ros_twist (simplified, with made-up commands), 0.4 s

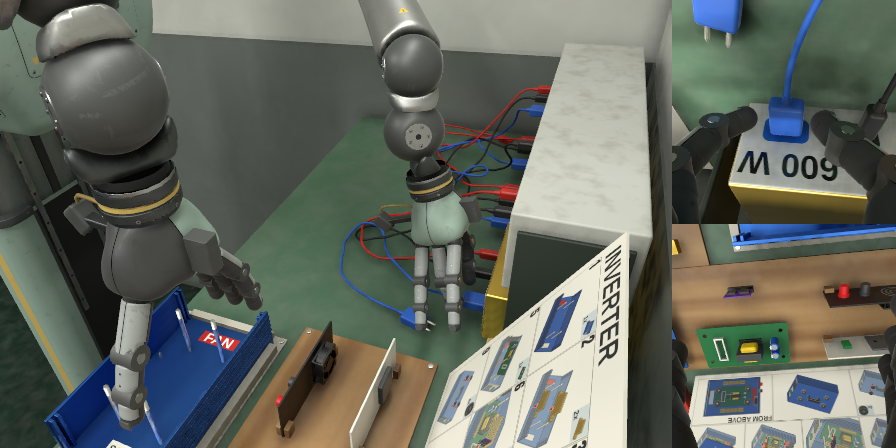R 475 -282 215, 0 0 -100, 0 100 0, 126, tips 0 -75 145, 23 74 147, 0 74 147, -23 74 147. L 649 58 53, 34 -8 -94, 6 100 -7, 35, tips 0 27 145, 23 -100 132, 0 -25 146, -23 -99 132. Base. Camera 759 -521 567, -38 73 -57, 91 42 -7

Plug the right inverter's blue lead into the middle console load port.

right_twist: {linear: {x: 0.000, y: 0.000, z: 0.000}, angular: {x: 0.00, y: 0.00, z: 0.00}}
right_gripper: {position: 0.126}
right_thumb: {thumb_x: 0.000, thumb_y: 0.000, thumb_z: 0.000}
right_index: {index_x: 0.000, index_y: 0.000, index_z: 0.000}
right_middle: {middle_x: 0.000, middle_y: 0.000, middle_z: 0.000}
right_ring: {ring_x: 0.000, ring_y: 0.000, ring_z: 0.000}
left_twist: {linear: {x: -0.091, y: -0.049, z: 0.033}, angular: {x: 0.00, y: 0.00, z: -0.40}}
left_gripper: {position: 0.034}
left_thumb: {thumb_x: 0.000, thumb_y: 0.000, thumb_z: 0.000}
left_index: {index_x: 0.000, index_y: -0.002, index_z: -0.002}
left_middle: {middle_x: 0.000, middle_y: 0.000, middle_z: 0.000}
left_ring: {ring_x: 0.000, ring_y: -0.003, ring_z: -0.001}
cmd_vel: {linear: {x: 0.000, y: 0.000}, angular: {z: 0.000}}
